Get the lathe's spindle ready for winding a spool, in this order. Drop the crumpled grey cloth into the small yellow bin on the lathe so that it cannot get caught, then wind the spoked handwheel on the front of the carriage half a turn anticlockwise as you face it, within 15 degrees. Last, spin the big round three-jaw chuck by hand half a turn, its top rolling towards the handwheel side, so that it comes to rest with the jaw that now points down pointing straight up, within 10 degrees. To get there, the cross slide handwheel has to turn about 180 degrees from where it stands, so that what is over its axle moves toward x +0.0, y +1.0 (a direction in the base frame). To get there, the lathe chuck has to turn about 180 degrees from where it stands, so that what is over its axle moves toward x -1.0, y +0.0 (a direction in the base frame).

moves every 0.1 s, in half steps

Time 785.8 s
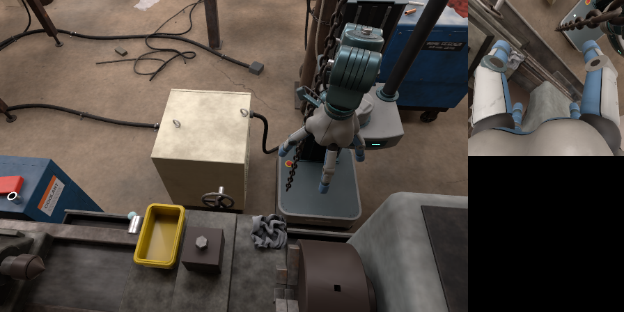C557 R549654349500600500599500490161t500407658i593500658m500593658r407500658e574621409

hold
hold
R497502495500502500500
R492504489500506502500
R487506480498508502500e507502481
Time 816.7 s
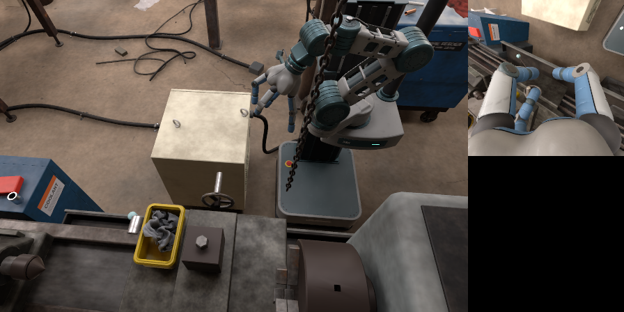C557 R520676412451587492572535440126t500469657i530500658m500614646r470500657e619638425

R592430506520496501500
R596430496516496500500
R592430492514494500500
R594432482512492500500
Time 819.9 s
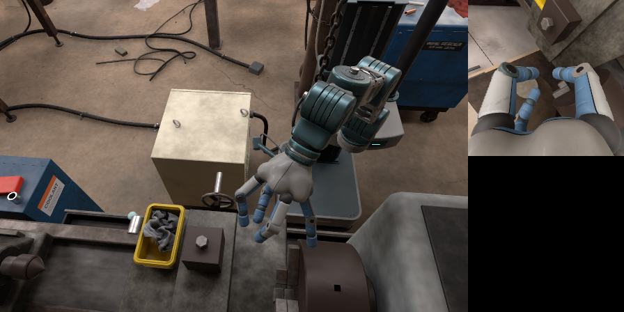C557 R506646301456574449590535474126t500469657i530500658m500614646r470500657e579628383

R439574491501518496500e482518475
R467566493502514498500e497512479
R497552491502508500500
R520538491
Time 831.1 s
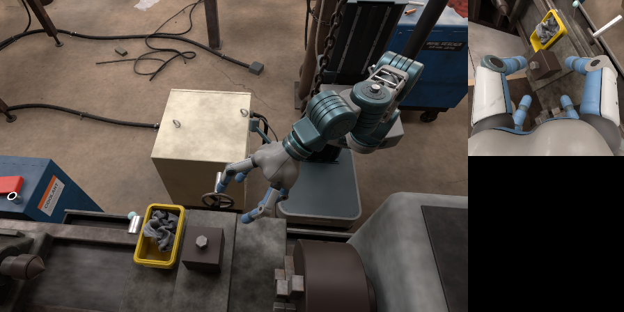C557 R500655322438574473577563492099t500441657i559500658m500559657r441500657e591626385

hold
hold
hold
hold
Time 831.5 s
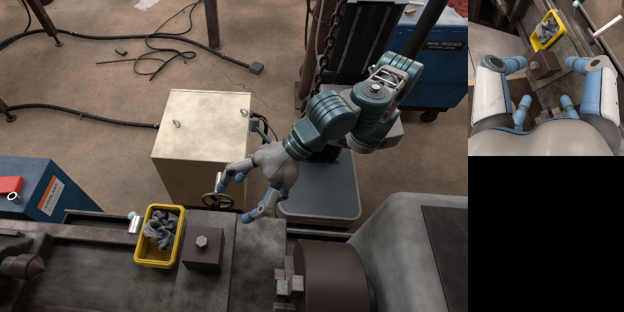C557 R500655322438574473577563492099t500441657i559500658m500559657r441500657e591626385

done
